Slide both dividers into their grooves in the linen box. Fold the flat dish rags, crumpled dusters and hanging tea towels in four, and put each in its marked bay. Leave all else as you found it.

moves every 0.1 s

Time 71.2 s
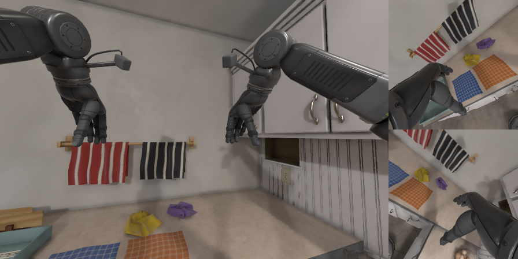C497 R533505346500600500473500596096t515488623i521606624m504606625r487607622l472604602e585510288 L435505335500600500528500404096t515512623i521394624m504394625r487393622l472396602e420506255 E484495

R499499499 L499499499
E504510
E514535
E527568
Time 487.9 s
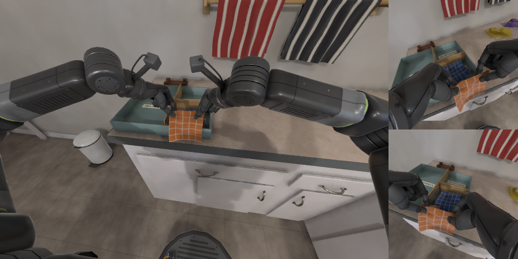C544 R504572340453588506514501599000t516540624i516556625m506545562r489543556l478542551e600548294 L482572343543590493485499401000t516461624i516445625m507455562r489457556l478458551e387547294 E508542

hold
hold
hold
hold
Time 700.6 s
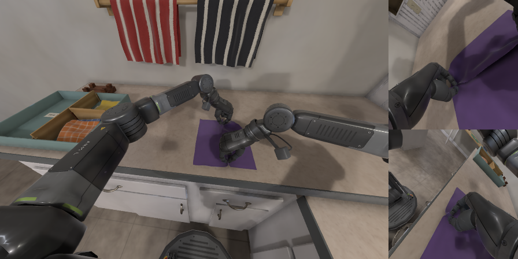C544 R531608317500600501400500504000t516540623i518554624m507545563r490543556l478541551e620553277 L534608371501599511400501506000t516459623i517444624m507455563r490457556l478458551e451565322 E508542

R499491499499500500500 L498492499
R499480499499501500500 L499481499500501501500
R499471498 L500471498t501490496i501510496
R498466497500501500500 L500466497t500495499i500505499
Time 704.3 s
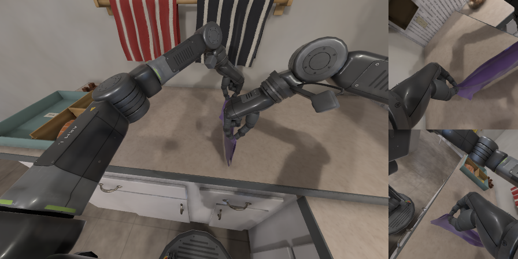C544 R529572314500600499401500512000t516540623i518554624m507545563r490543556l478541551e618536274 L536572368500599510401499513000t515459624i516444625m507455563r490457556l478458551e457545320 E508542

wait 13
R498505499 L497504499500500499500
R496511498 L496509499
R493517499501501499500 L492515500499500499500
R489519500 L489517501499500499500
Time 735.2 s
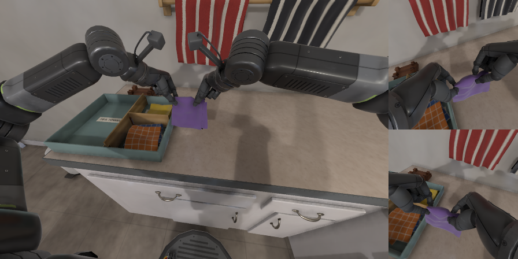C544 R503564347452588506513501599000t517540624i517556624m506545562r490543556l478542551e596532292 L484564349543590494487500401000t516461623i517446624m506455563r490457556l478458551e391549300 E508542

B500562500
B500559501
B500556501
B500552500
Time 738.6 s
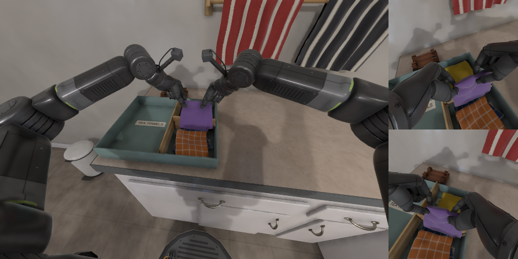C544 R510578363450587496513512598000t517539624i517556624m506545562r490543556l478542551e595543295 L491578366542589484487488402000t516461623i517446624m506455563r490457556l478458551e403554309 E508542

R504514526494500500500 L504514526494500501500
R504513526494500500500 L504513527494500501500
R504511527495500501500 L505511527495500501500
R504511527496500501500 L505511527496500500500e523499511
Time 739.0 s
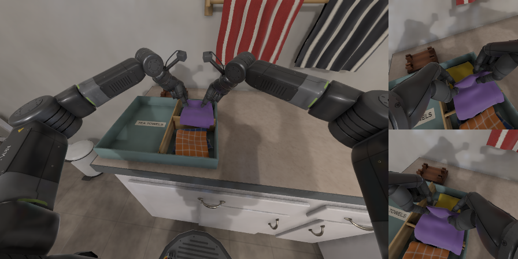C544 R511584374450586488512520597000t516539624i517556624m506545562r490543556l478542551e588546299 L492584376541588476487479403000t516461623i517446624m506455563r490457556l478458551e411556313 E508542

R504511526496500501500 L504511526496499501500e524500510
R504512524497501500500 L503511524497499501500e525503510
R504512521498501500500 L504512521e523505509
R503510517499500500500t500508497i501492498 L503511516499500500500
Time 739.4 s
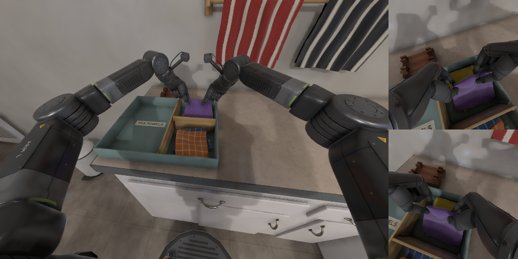C544 R512588383449585485512525596000t516539624i517556624m506545562r490543556l478542551e580550302 L493588385540587472488475404000t516461623i517446624m506455563r490457556l478458551e420557317 E508542

R502508512t500507497i501493498 L502509511
R501503506 L501503506
hold
hold
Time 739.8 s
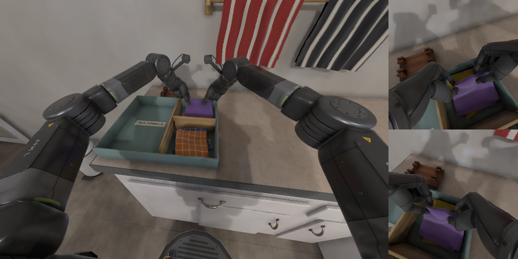C544 R513591387449585484512526596000t516539624i517555625m506545562r490543556l478542551e576552303 L494591389540587471487474404000t516461623i517446624m506455563r490457556l478458551e423557318 E508542

R501499498i501493498
hold
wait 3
Lt501484494i502515494
Rt499506499i500496499m500500502r500499502l500499501 Lt501488496i502512496
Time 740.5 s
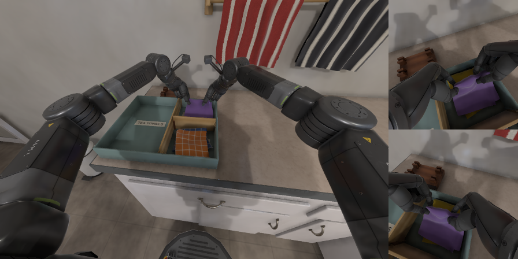C544 R513591387449585484512526596000t516539624i517555625m506545562r490543556l478542551e576552303 L494591389540587471488474404000t515461623i516446624m506455563r490457556l478458551e423557318 E508542

R500499499499501501500t499499500i500501500m500499507r500499503l501499503 Lt501489496i502510496
Rt499495501i499504501m500499507r500498508l501498507 Lt500493498i501506498m500500502r500500502l500501501
Ri499504500m500499509r500499505l501499505 L500498500t500499500i500499500m500501503r500502506l501501503
Rt499493500i499507500l500499503 Lt500507501i499492501m500501509l501502507
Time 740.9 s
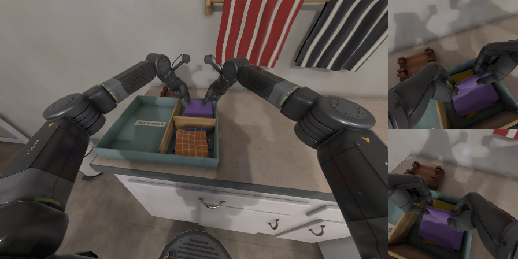C544 R512591387448584484513527596001t515535624i516558625m506544570r490541562l479540556e576552303 L494591390540587471488474404000t516462624i516445625m506455564r490458558l478459552e423557318 E508542

Ri499504500m500499504r500500502l500500502 Lt500508501i499492501m500501506r500502507l501501504
Rt500497500m500500502 Li499493501
Rr500500502 L501499499i499497500m500500502l500500502
Rr500500502l500500502 Lt499500500i500499500m500500502r500500502
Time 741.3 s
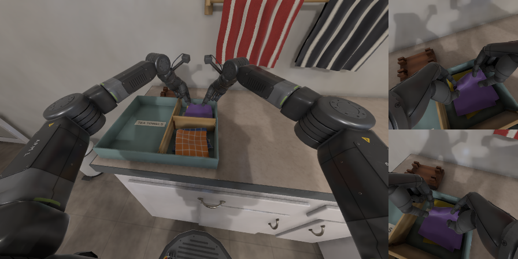C544 R512591387448584483513527596007t515531624i515562625m507544574r490541564l478540558e576552304 L494591390540587471488474404007t515469624i515437626m507456571r490460565l478460557e423557318 E508542

Rt500498500i500503500 Lt500501500i500498500m500500502
R501498499r500499501 Lt500502500m500500502l500500501
R501498500 L501498500
R501498501t500497500i500503500 L501498501t500504500i500497500
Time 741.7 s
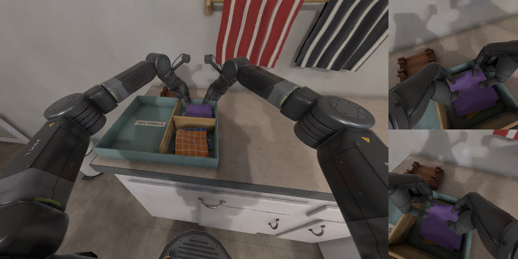C544 R512591388448584483513527596011t515529624i515565625m507544574r490540566l478539560e575552304 L494591390540587471488474404010t515471624i516436626m507456574r490460566l478460559e424557318 E508542

R501498501 L501497501t500502500
R501498501t500495500i499505500 L501497500t500505500i500495500l501501501
R501497500t500498500i499502500 L501496500t500502500i499498500
R501494499501500500500t501497500i500503500 L501495499t500504500i499497500
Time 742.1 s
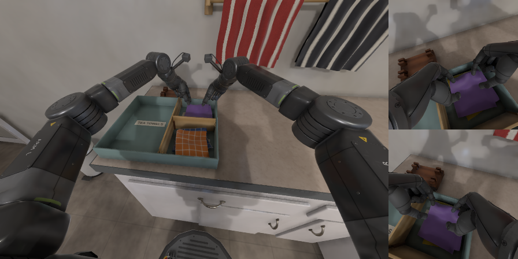C544 R513590388448584483513527596016t515525624i515569625m507544574r490540566l478539560e574552304 L494590391540587471488474404016t515475624i515432626m507456574r490460566l479461560e424557318 E508542

R501491498502500500500t500498500 L501492498501500500500t500502500
R501485497504500499500 L500486497503500500500i500498500
R500480496505500499500t500499500 L500480496505500499500
R500476495506500499500 L500476495506500499500
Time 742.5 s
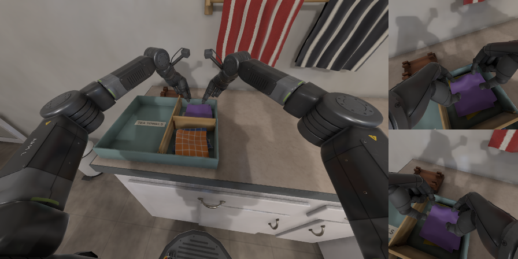C544 R512585388449585488513521597019t515523624i515570625m507544574r490540566l478539560e576550303 L494585390541588475487478403019t515477624i515430626m507456574r490460566l479461560e423555318 E508542

R500475495506500499500e508485495 L500475495507500499500
R501478496506500500500 L500477496506500499500
R501482497505500500500 L501483497504500500500
R500490497 L500490498502500500500
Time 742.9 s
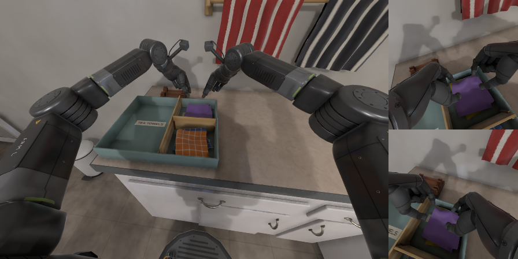C544 R512577387450586494513514598019t515523624i515570625m507544574r490540566l478539560e580545302 L494577390542589481487485402019t515477624i515430626m507456574r490460566l479461560e420553317 E508542

hold
L500498498
hold
hold
hold
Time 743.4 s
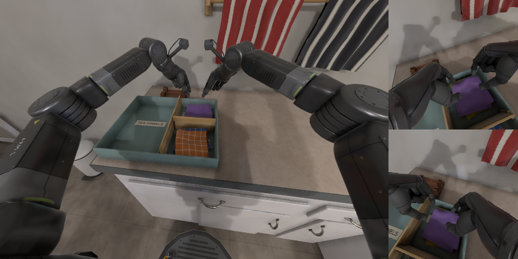C544 R512577387450586494513514598019t515523624i515570625m507544574r490540566l478539560e580544302 L494577390542589482487486402019t515477624i515430626m507456574r490460566l479461560e420552317 E508542

hold
hold
R501499498 L501499499
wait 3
E493492
E472468
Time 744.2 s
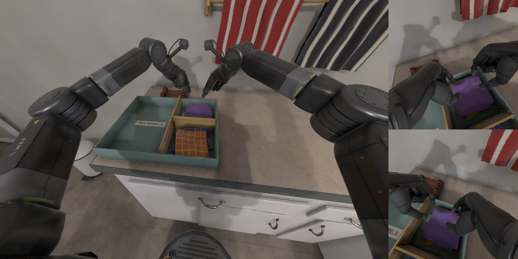C544 R512577387450586494513514598019t515523624i515570625m507544574r490540566l478539560e580544302 L493577390542589482488486402019t515477624i515430626m507456574r490460566l479461560e419552316 E508542

E445438
E425415
E423413
E441433
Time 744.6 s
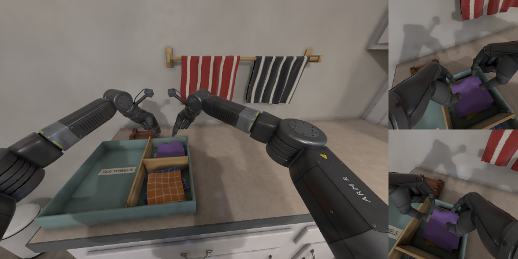C527 R470583383453586481487514598019t515523624i515570625m507544574r490540566l478539560e558551319 L452583381545589493514486402019t515477624i515430626m507456574r490460566l479461560e400559291 E493525

hold
hold
hold
hold
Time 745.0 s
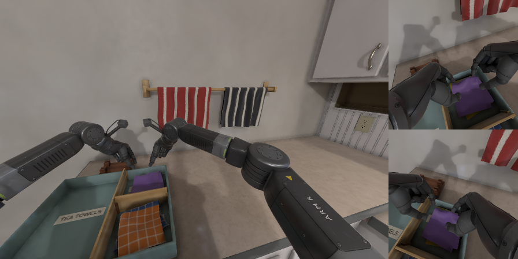C519 R453586378456586476475514596019t515523624i515570625m507544574r490540566l478539560e547553325 L434586374546589499525486404019t515477624i515430626m507456574r490460566l479461560e393561279 E486517

hold
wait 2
B500496500
B500486501
B501473501
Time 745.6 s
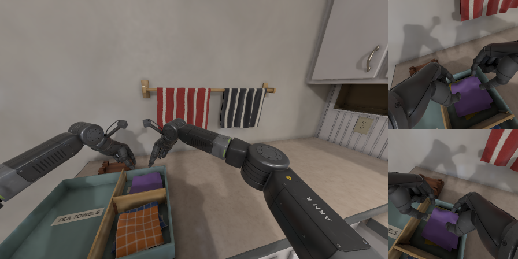C519 R453586378456587476475514596019t515523624i515570625m507544574r490540566l478539560e548554325 L435586374546589499525486404019t515477624i515430626m507456574r490460566l479461560e394561279 E486517

B501460501
B502449501
B502441502
B502440502
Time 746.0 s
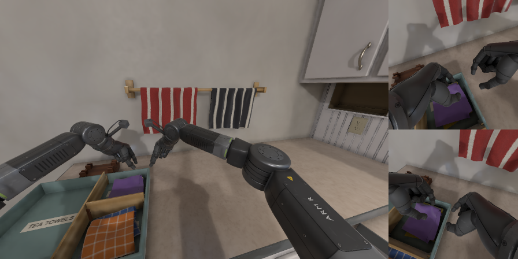C519 R453586379455586476475514596019t515523624i515570625m507544574r490540566l478539560e545554324 L435586374545589499525486404019t515477624i515430626m507456574r490460566l479461560e390561278 E486517

B501439502
B502444502
B502451502
B501462501
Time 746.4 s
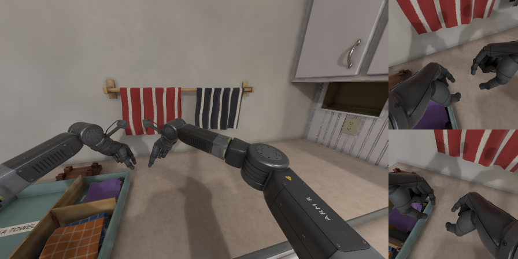C519 R452586378455586476475514596019t515523624i515570625m507544574r490540566l478539560e544553324 L434586374545589499525486404019t515477624i515430626m507456574r490460566l479461560e390561278 E486517

R498499499 B500473501
B500487501
hold
hold
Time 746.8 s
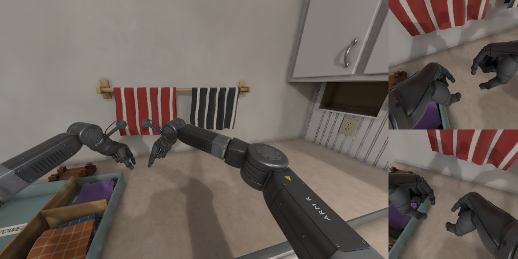C519 R452586378456586476475514596019t515523624i515570625m507544574r490540566l478539560e546553325 L433586374545589499525486404019t515477624i515430626m507456574r490460566l479461560e392561278 E486517

hold
hold
hold
hold
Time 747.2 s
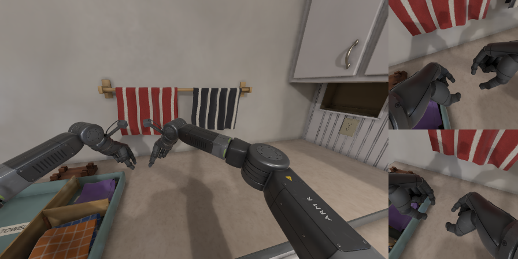C519 R453586379456586476475514596019t515523624i515570625m507544574r490540566l478539560e547553325 L434586374546589499525486404019t515477624i515430626m507456574r490460566l479461560e393561278 E486517

hold
hold
E501501
R501499499 L501499499 E513512
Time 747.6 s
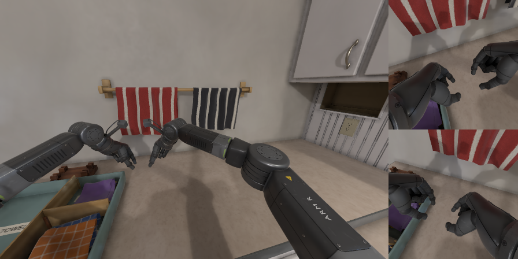C519 R453586378456586476475514596019t515523624i515570625m507544574r490540566l478539560e547553325 L434586374546589499525486404019t515477624i515430626m507456574r490460566l479461560e393561279 E486517

E535532
E554550
E556552
E539536
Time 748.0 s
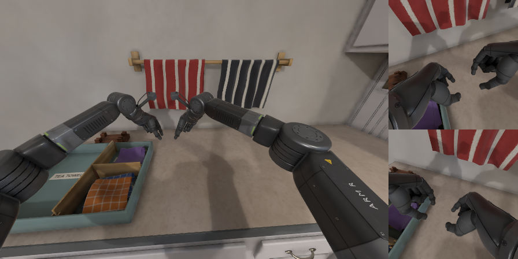C530 R484582385452586485495514599019t515523624i515570625m507544574r490540566l478539560e566549313 L465582384544589489505486401019t515477624i515430626m507456574r490460566l479461560e405557299 E498528

hold
hold
hold
hold
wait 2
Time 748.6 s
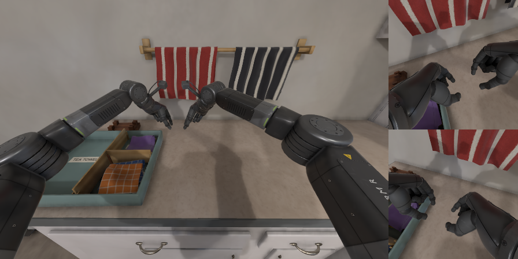C532 R491581386451586487499514599019t515523624i515570625m507544574r490540566l478539560e569549311 L472581386544589488501486401019t515477624i515430626m507456574r490460566l479461560e409557304 E500530

R504498499501502502500i500501500 L498497499501498498500
R508496499501504504500t500499500 L495496499501496496500t500501500i500499500
R514495500501507506500 L491495500502493494500
R517494501502509507500t500498500i500502500 L489495502502491492500t500502500i500498500
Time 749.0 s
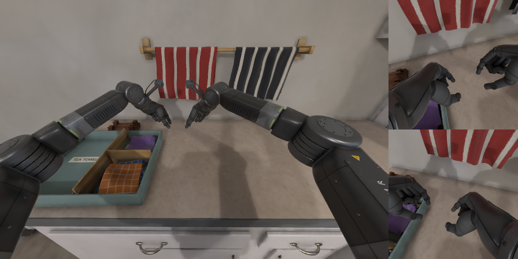C532 R494580386446584492505513599020t515523624i515571625m507544574r490540566l478539560e573549310 L469580386550586492506487401020t515477624i515429626m507456574r490460566l479461560e406557302 E500530

R519494503502511509500 L486494503502489491500
R520493504502512510500t500498500i499502500 L486494505503488490500t500502500i500498500
R521493506502512510500 L486493506503488490500t500502500
R521492507503512510500t500498500i500502500 L485493508503488489500t500502500i500498500
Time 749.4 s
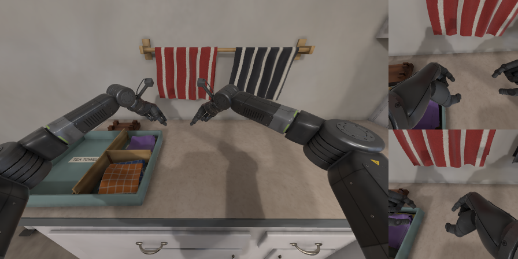C532 R501578389435576503519512597023t515521624i515573625m507544574r490540566l478539560e582550308 L464578389561579504520489403023t515479624i515427626m507456574r490460566l479461560e400560299 E500530

R521492508503512510500 L486492508503488489500
R521492509503512510500t500498500i500502500e516501494 L486492509503488489500t500502500i500498500
R521493510502512510500 L486491510503488490500
R521492510502513510500t500498500i500502500 L486492511503488489500t501502500i500498500
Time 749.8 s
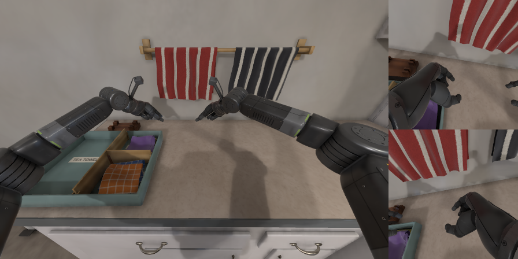C532 R508575394427567517533512594025t515519624i515575625m507544574r490540566l478539560e589551306 L459575394570569517534489407026t515481624i515425626m507456574r490460566l479461560e397562297 E500530

R521493511502513510500 L487493511503488489500
R520492511503512510500t500498500 L487493512503488489500t500502500
R520493513503512510500i500501500 L487491512503488490500i500499500
R520493513503512510500 L487492513503488490500
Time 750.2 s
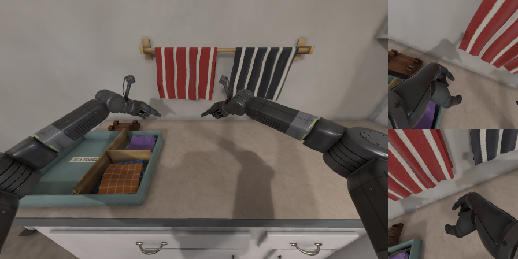C532 R516572400423556532546514588028t515517624i515577625m506544574r490540566l478539560e593553304 L454572400575558531547486413028t515483624i515423626m507456574r490460566l479461560e395564295 E500530

R520492514502512510500 L488491514503488490500
R521492516502513510500 L487492516503487489500e502500502
R520492518502513510500 L488491518503487489500
R520493520503512510500e496502503 L488491521503488489500
